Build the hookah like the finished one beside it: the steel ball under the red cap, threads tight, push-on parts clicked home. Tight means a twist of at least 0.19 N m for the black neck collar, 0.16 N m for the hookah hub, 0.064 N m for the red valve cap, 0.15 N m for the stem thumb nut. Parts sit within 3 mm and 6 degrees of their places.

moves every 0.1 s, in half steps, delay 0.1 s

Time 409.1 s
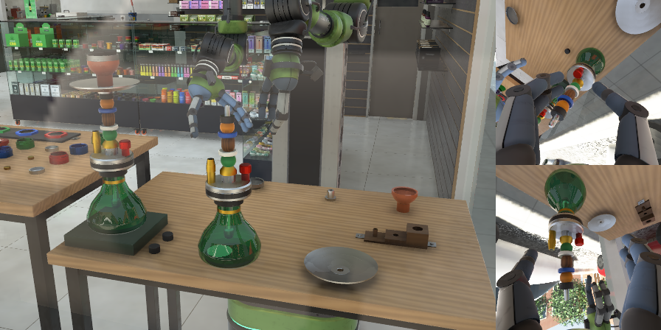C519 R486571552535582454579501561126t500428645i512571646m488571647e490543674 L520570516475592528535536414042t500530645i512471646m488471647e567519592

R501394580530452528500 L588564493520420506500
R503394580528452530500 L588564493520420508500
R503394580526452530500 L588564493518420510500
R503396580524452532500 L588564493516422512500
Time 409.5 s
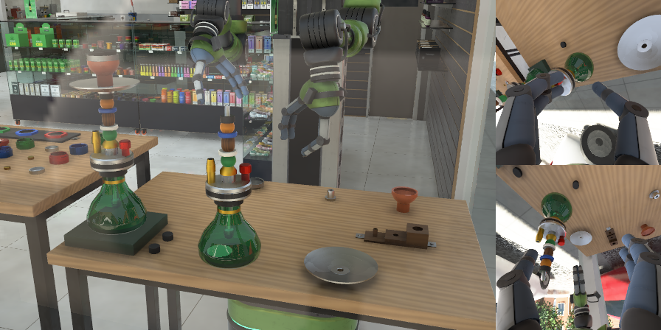C519 R487553566530593477559501581126t500428645i512571646m488571647e489543670 L534581514458588523568547444042t500530645i512471646m488471647e575523592

R501404574522456532500 L588564495514420514500
R501416564518462528500 L588564495514420518500
R503436550514472522500 L588564495512420518500
R503456534510482516500 L586564495508420520500
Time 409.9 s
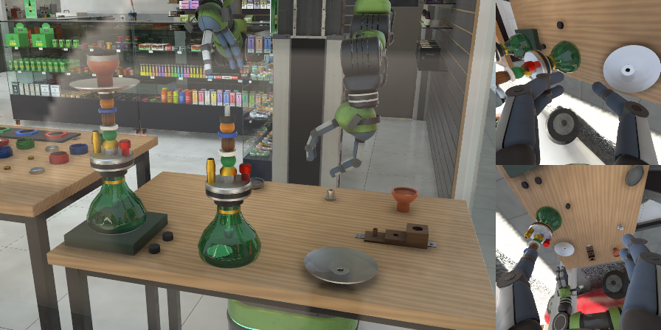C519 R487540577518598491540501592126t500428645i512571646m488571647e489542664 L549592512442581506580558484042t500530645i512471646m488471647e584527595

R500476520506490508500 L586564497506420520500
L584564497504420520500
L578558497502426520500
R500498502500500500500 L568552499500434516500
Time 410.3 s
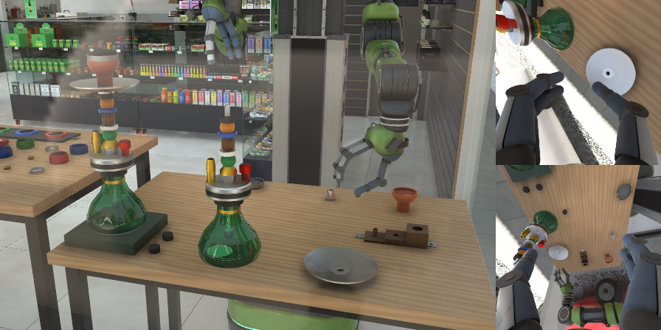C519 R487538579516598494537500593126t500428645i512571646m488571647e489541662 L563603510436574480571567521042t500530645i512471646m488471647e592531602

L552538499498450512500
L534526499498466508500
L518512500498482504500
L508506502500492502500
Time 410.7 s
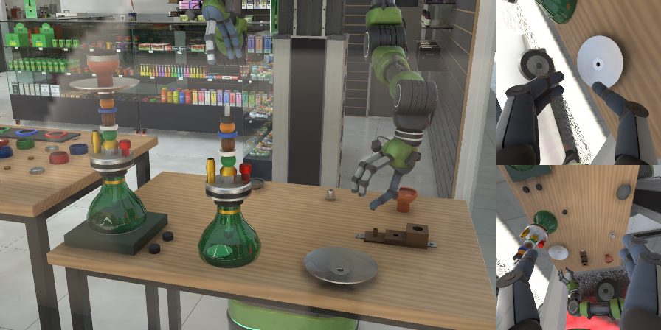C519 R487538579516598494537500593126t500428645i512571646m488571647e489541662 L569607510438571467562571533042t500530645i512471646m488471647e595534606

hold
hold
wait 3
R498498504 L496496502
hold
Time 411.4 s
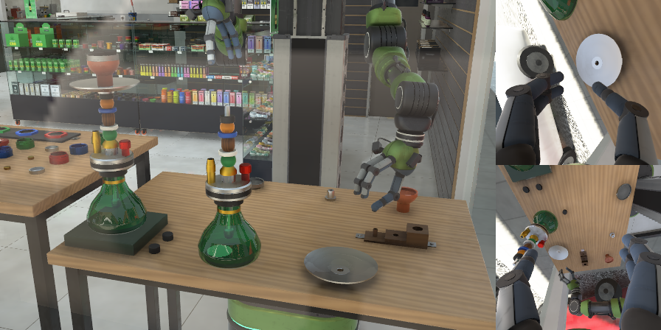C519 R487538579516598494537500593126t500428645i512571646m488571647e489541662 L569607510438571466562571534042t500530645i512471646m488471647e595534606

L496498502
R498500504
hold
hold
hold
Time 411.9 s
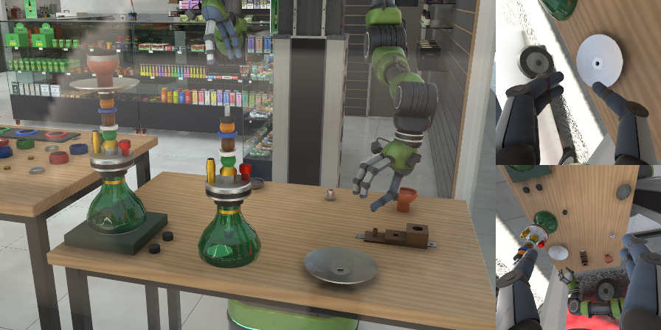C519 R486538579516598494537500593126t500428645i512571646m488571647e489541662 L568607510438571466562571534042t500530645i512471646m488471647e595534606

R500502502 L500502502
R500514502e500516498 L500514502e500516498
R500532502e500534498 L500532502e500534498
R500552502e500550500 L500550502e500548498
R500562502e500554506 L500562502e500552496
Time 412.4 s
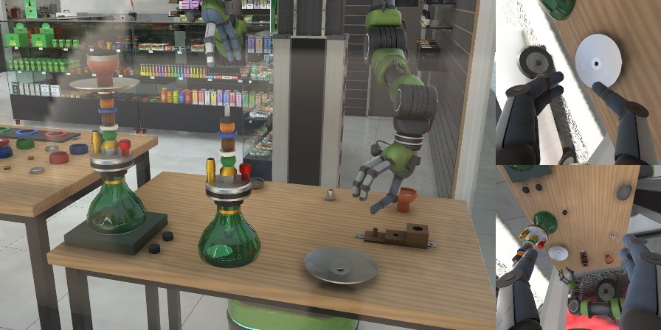C519 R486542579516598494537500593126t500428645i512571646m488571647e489546663 L568611510438571466562571534042t500530645i512471646m488471647e595538606

R500562502e500554506 L500560502e500552496
R500558504e500554504 L500556502e500552496
R500554504e500554500 L500552502e500552498
R500548504e500554494 L500546502e500554500
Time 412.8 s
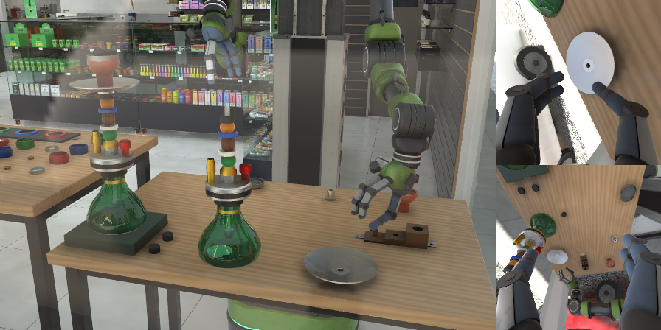C519 R486552579516598494537500593126t500428645i512571646m488571647e489555664 L568621510438571466562571534042t500530645i512471646m488471647e595547606

R500534502e500548486 L498534502e500552502
L498518502
hold
R498500502 L500500502
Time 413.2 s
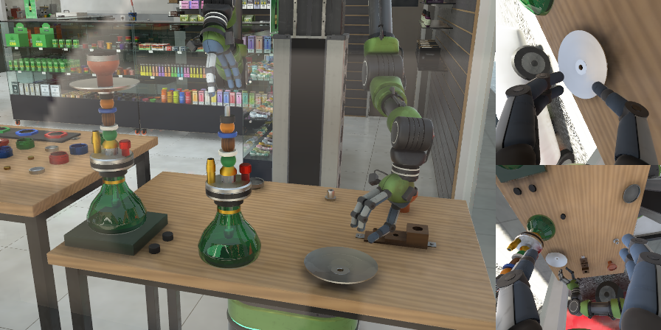C519 R487558579516598494537500593126t500428645i512571646m488571647e489561662 L568627510438571466562571534042t500530645i512471646m488471647e595554606

hold
hold
hold
R500500502 Lt500506500i500503500m500503500
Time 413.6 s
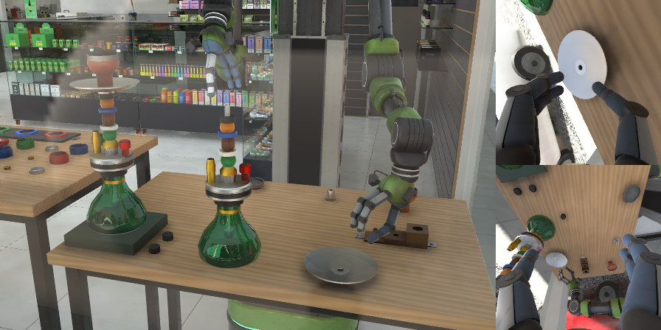C519 R486558579516598494537500593126t500428645i512571646m488571647e489561662 L568627510438571466562571534042t500530645i512471646m488471647e595554606

Lt500513500i500517500m500517500
Li500527490m500527490
Li500527490m500527490
Lt500503500i500526487m500526487
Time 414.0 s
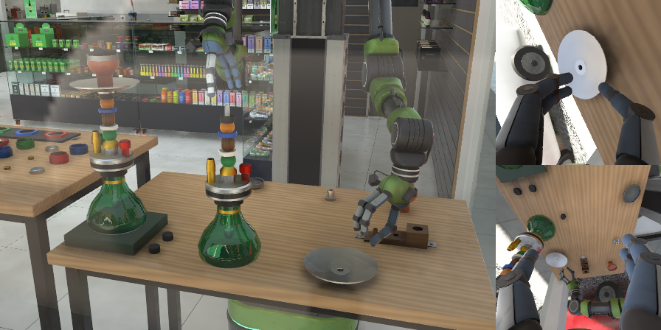C519 R486558579516598494537500593126t500428645i512571646m488571647e489561662 L568627510438571466562571534028t500542645i512497639m488497639e595554606

Li500519488m500518488
hold
Li500506494m500506494
hold
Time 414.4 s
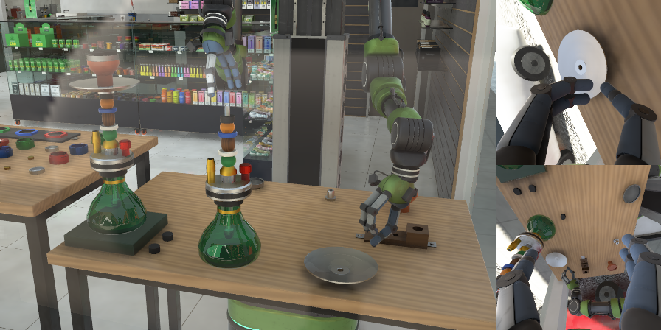C519 R486558579516598494537500593126t500428645i512571646m488571647e489561662 L568627510438571466562571534013t500542645i512512628m488511628e595554606

hold
L500512500
L500528500
L500544498
L494552494
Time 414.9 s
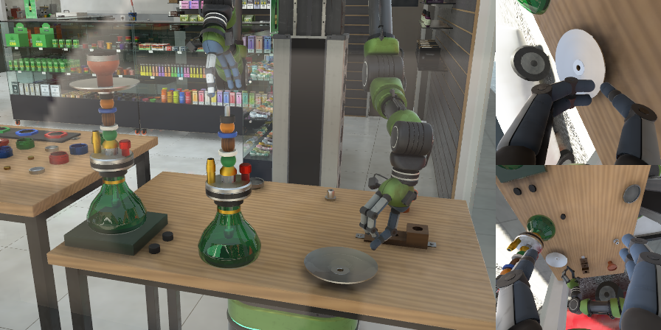C519 R486558579516598494537500593126t500428645i512571646m488571647e489561662 L568631509438571466562571534013t500542645i512512628m488512628e595553605

L478542484
L460526479
L454510475
L458502479
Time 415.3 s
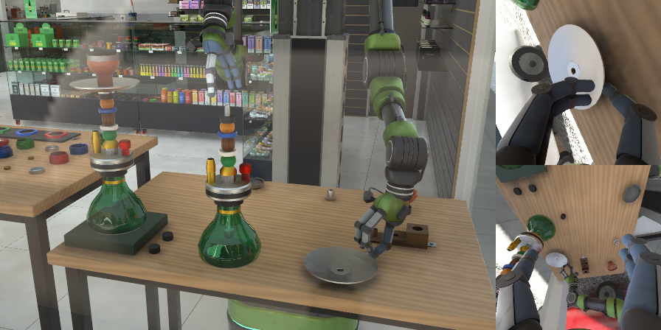C519 R486558579516598494537500593126t500428645i512571646m488571647e489561662 L562637505438571467562571534013t500543645i512512628m488512628e593549597

L472498488t500499501
hold
hold
hold
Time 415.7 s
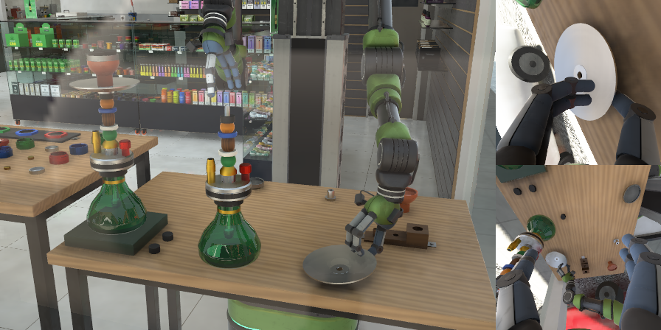C519 R486558579516598494537500593126t500428645i512571646m488571647e489561662 L559637504438571466562571534013t500542646i512512628m488512628e591547594

Lt500499500
L498498500t500499499
hold
Lt500500498
hold
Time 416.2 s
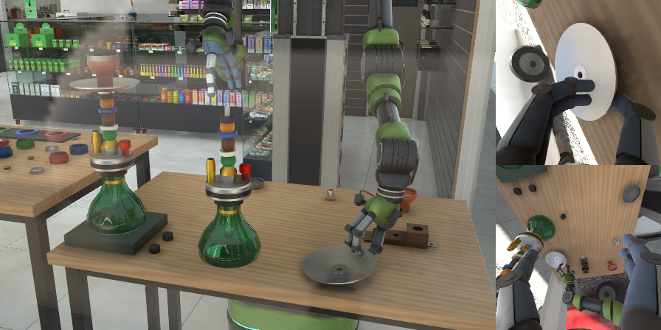C519 R486558579516598494537500593126t500428645i512571646m488571647e489561662 L559637504438571466562571534012t500541645i512512628m488512628e591546594

Lt500480500
Lt500486504
Lt500491505
Lt500490504
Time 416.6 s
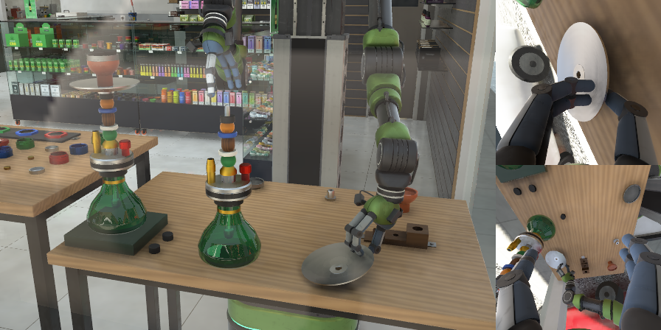C519 R486558579516598494537500593126t500428645i512571646m488571647e489561662 L559637504438571466562571534000t500529648i512512628m488512628e591546594

Lt500487502
Lt500481499
Lt500474493
Lt500469488i500502499m500502499
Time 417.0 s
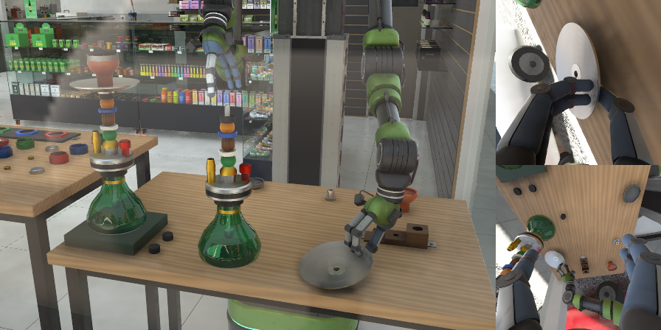C519 R486558579516598494537500593126t500428645i512571646m488571647e489561662 L559637504438571466562571534000t500520651i512509629m488509629e591546594

Lt500470487i500505497m500505497
Li500508495m500508495
Li500512494m500511494
Lm500512494
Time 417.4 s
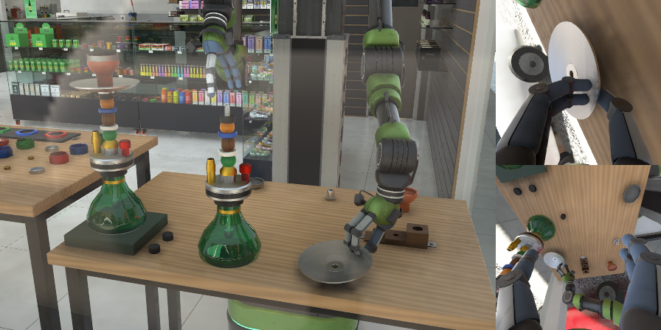C519 R486558579516598494537500593126t500428645i512571646m488571647e489561662 L559637504438571466562571534000t500519650i512509629m488509629e591546594

hold
hold
L502492504498500500500
L502488504498500502500
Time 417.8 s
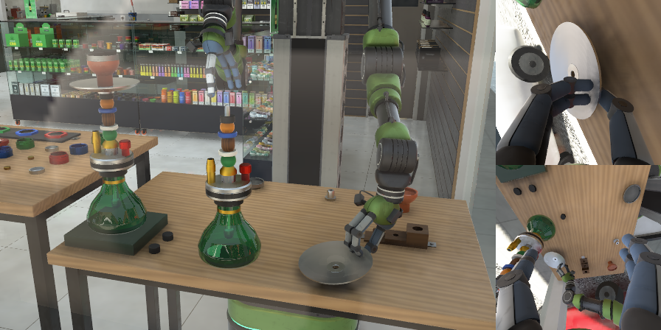C519 R486558579516598494537500593126t500428645i512571646m488571647e489561662 L559637504438571466562571534000t500520650i512510629m488511629e591547594

L504478506494500508500
L506468506490500516500
L506454506488502522500
L502436504486504524500
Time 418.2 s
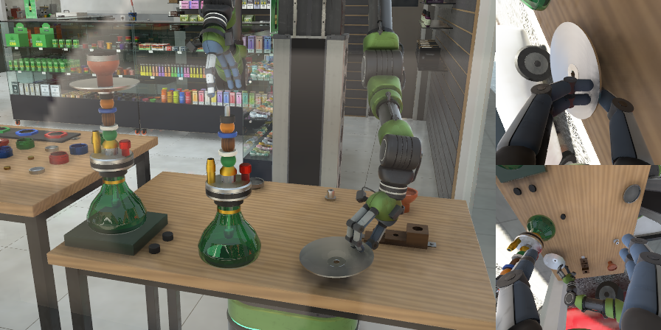C519 R486558579516598494537500593126t500428645i512571646m488571647e489561662 L560633505433565464557576531000t500520650i512510629m488511629e593550599

L490416500488508522500
L476398496490510516500
L462382491494514510500
L454374487498516504500
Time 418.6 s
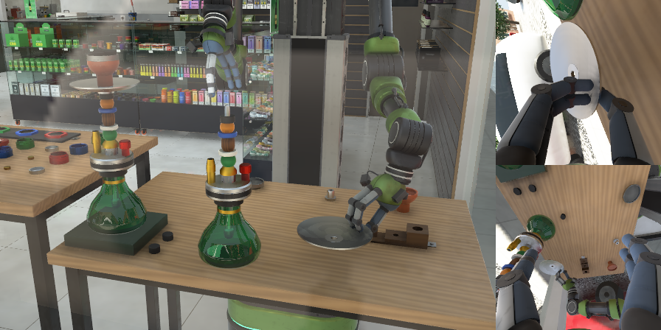C519 R486558579516598494537500593126t500428645i512571646m488571647e489561662 L557617504425556464551583524000t500520650i512510629m488511629e594553604

L448366485500518502500
L446364485500520500500
L448366485500518500500
L448364485500518500500
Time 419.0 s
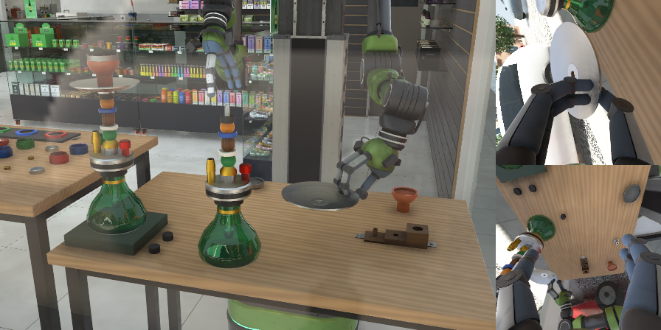C519 R486558579516598494537500593126t500428645i512571646m488571647e489561662 L548595501422556472553583518000t500520650i512510629m488511629e591550600

L448366485500516500500
L446366485500516500500
L446366483500516500500
L446366485502516500500
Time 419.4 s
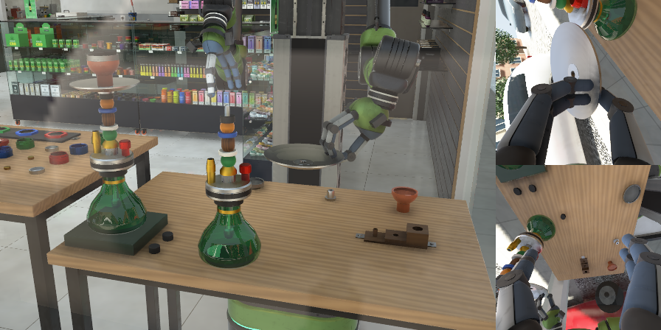C519 R486558579516598494537500593126t500428645i512571646m488571647e489561662 L539572498420556480555583513000t500520650i512510629m488511629e587544591

L444370489502518502500
L440378495502524502500
L430394509500536502500
L420412523500550502500
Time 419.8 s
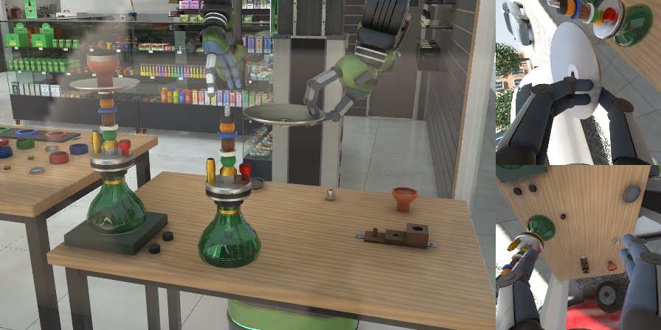C519 R486558579516598494537500593126t500428645i512571646m488571647e489561662 L528552497418556491556583507000t500520650i512510629m488511629e582534581

L409436541498564502500
L403454553498574504500
L403474560500574504500
L409486559500568504500
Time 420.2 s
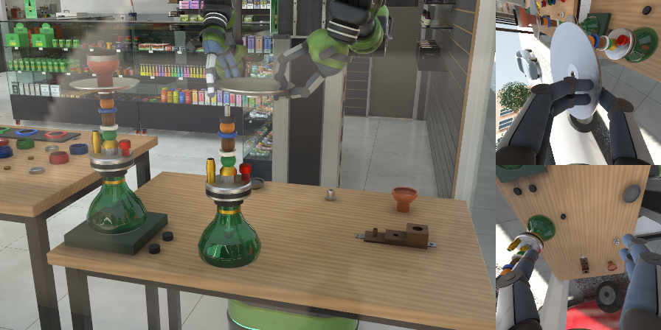C519 R486558579516598494537500593126t500428645i512571646m488571647e489561662 L511543507421555528552584482000t500520650i512510629m488511629e573523574

L423498553500558502500
L437504545500546502500
L456506533500532500500
L472504522500518500500
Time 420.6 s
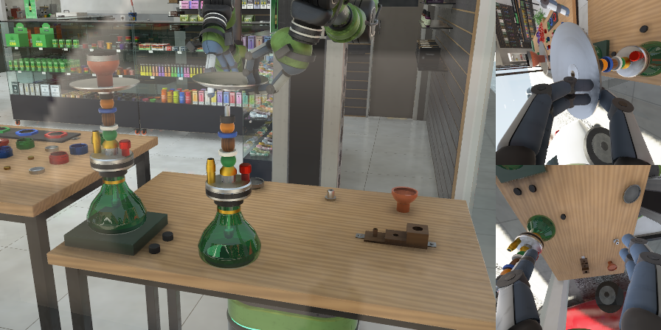C519 R486558579516598494537500593126t500428645i512571646m488571647e489561662 L501543514430554547545584470000t500520650i512510629m488511629e565515571

L488502512498510500500
L494498508
hold
hold
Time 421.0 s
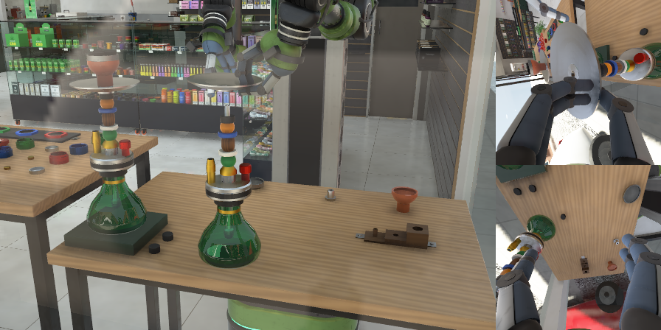C519 R486558579516598494537500593126t500428645i512571646m488571647e489561662 L499544515433555550544584467000t500520650i512510629m488511629e563514571

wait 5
L504498504
hold
hold
hold
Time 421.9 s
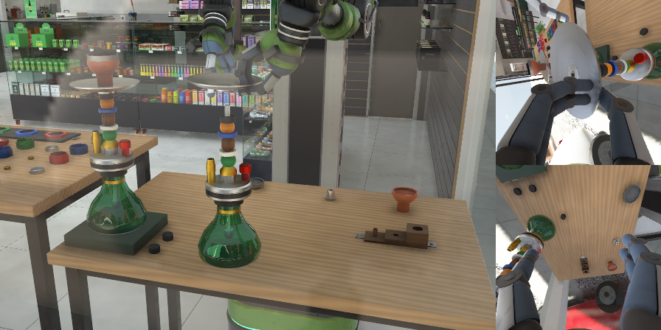C519 R486558579516598494537500593126t500428645i512571646m488571647e489561662 L499544515433555549544584467000t500520650i512510629m488511629e563515572

L504502502
L506508500498500498500
L508520498496500496500
L506528498
L504532502
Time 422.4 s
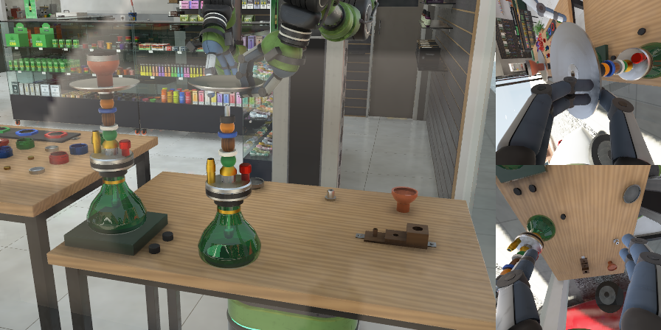C519 R486558579516598494537500593126t500428645i512571646m488571647e489561662 L500546515433557549545582466000t500520650i512510629m488511629e563515572

L502532504
L502528504
L502524502
L502524502
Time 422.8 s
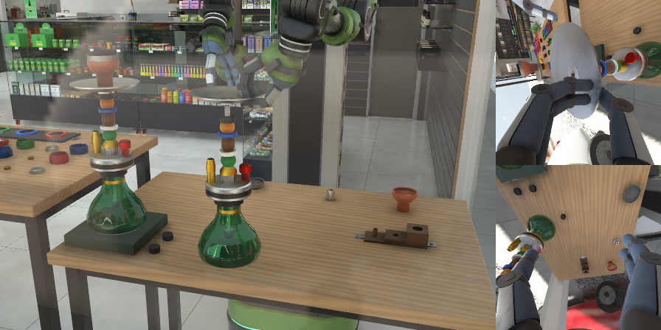C519 R486558579516598494537500593126t500428645i512571646m488571647e489561662 L500552515434557548546582466000t500520650i512510629m488511629e564517573

L502524502
L502522504
L502514502
hold
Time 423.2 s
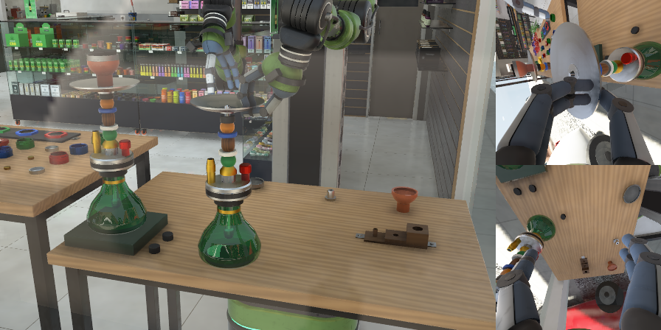C519 R486558579516598494537500593126t500428645i512571646m488571647e489561662 L500556514434557548546582466000t500520650i512510629m488511629e564517573

L502502502
hold
L500498504
hold
hold
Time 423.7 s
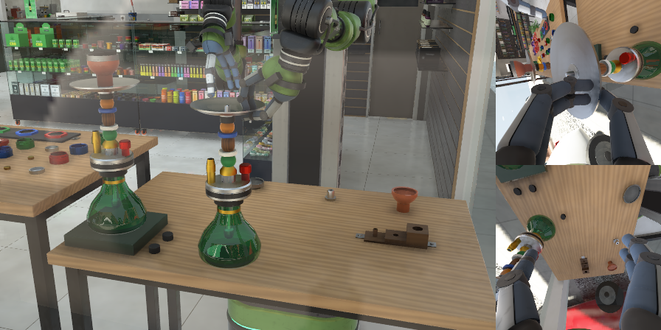C519 R486558579516598494537500593126t500428645i512571646m488571647e489561662 L500557514434557548546582466000t500520650i512510629m488511629e564517573

hold
L502498504t500492496i500508495m500508495
Lt500497499i500503499m500503499
Lt500499500i500499501m500499501
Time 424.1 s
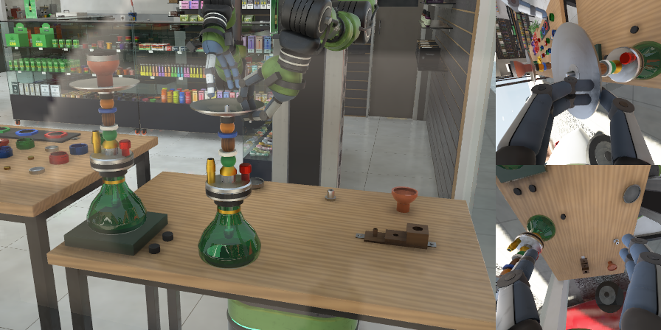C519 R486558579516598494537500593126t500428645i512571646m488571647e489561662 L500557515434557548546582466000t500523650i512512629m488512629e564518573

L504498502t500499500i500496501m500496501
L508496498t500501499i500495501m500495501
L516494492t500503499i500495501m500495501
L530488482t500510496i500478511m500478511
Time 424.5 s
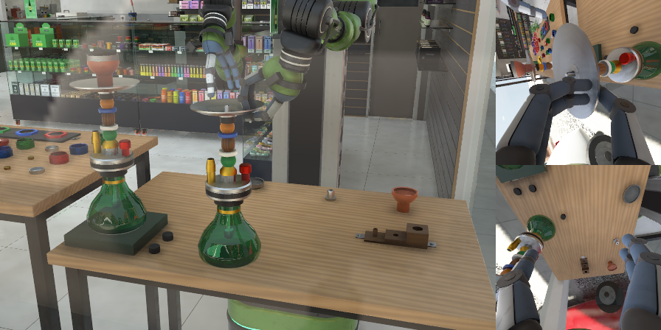C519 R486558579516598494537500593126t500428645i512571646m488571647e489561662 L501557514434557548545582466000t500525650i512508630m488508630e564517573

L544484471t500515495i500465515m500465515
L559482465498500498500i500465513m500464513
L574486467498496498500t500505498i500476507m500476507
L584496483498490498500t500499500i500488503m500488503
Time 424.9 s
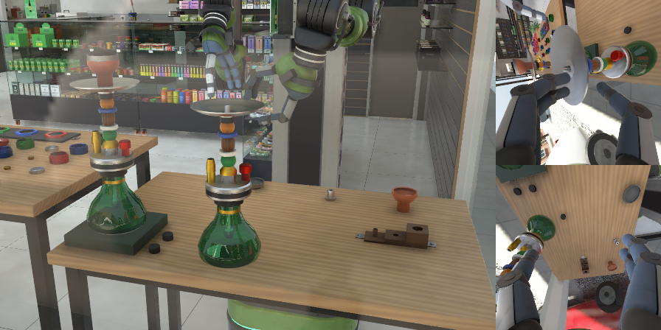C519 R486558579516598494537500593126t500428645i512571646m488571647e489561662 L512554507433558547546582466049t500538645i512471645m488471645e568514569

L592514503498482498500t500497500
L598536530496474498500i500497501m500497501
L601552552494468496500
L603562566494466496500t500499500
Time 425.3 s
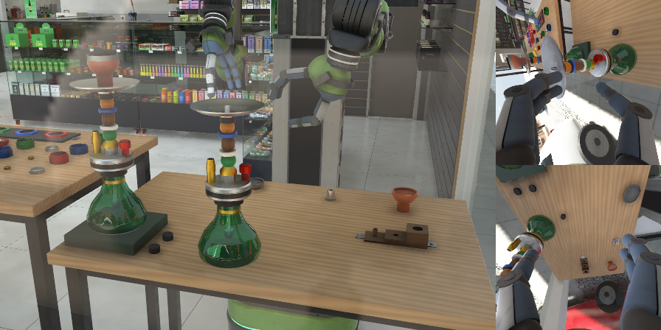C519 R486558579516598494537500593126t500428645i512571646m488571647e489561662 L526559510429560537552580470050t500535645i512468647m488468646e578530577

L605564570494466494500
L605564572496468494500
L603564572496474492500
L601562576494480488500
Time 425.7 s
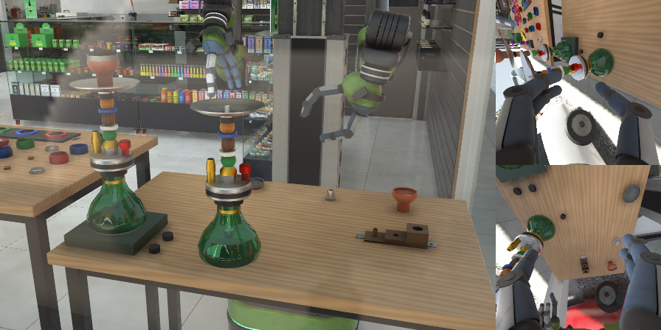C519 R486558579516598494537500593126t500428645i512571646m488571647e489561662 L546572523425564519560577479050t500535645i512467647m488467646e588547596

L601560578494486486500
L599556580494488484500
L599552582496488482500
L601548584498484480500
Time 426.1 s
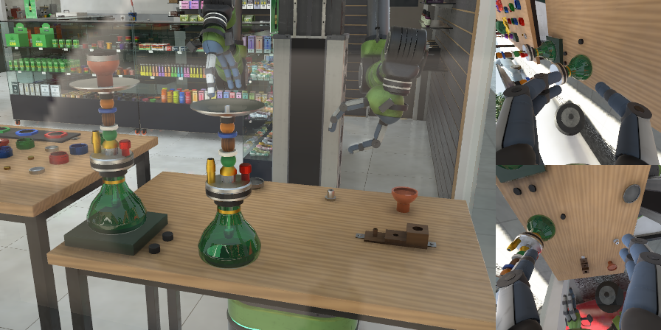C519 R486558579516598494537500593126t500428645i512571646m488571647e489561662 L561581534430570512568571481050t500535645i512467647m488467646e594557613

L601546586498478478500
L601542588500474476500
L601540588500470476500
L603538588502468476500
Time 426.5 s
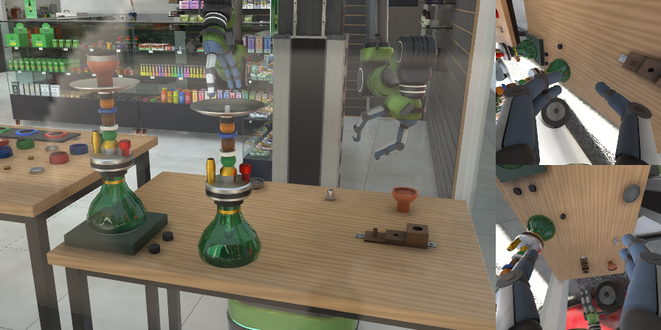C519 R486558579516598494537500593126t500428645i512571646m488571647e489561662 L581589550440580500580560493050t500535645i512467647m488467646e597562631

L603538588502468476500
L601538588504468476500
L601538586504468476500
L601538586506466476500
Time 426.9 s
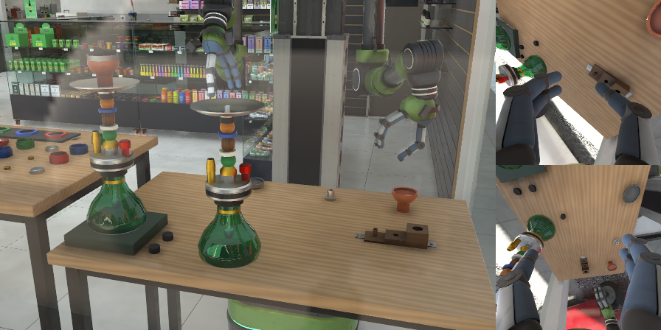C519 R486558579516598494537500593126t500428645i512571646m488571647e489561662 L599596565452587491587549510050t500535645i512467647m488467646e596563648

L601538586506468476500
L601538586508468476500
L603540586510468476500
L603540586510468478500
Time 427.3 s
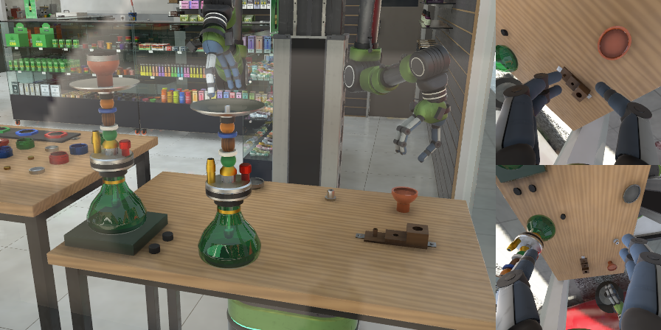C519 R486558579516598494537500593126t500428645i512571646m488571647e489561662 L615602577465593487589538527050t500535645i512467647m488467646e592562660

L603540586510468478500
L603540584512468478500
L601540584514466478500
L603540584514466478500
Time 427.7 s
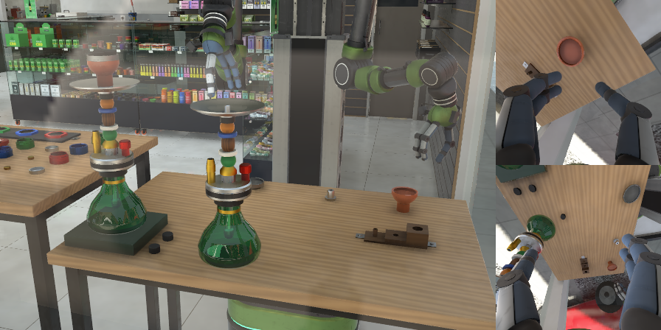C519 R486558579516598494537500593126t500428645i512571646m488571647e489561662 L635610593480597488585523548050t500535645i512467647m488467646e586561664

L603540584516468480500
L605540584516468480500
L603540582516468482500
L595536577516470482500
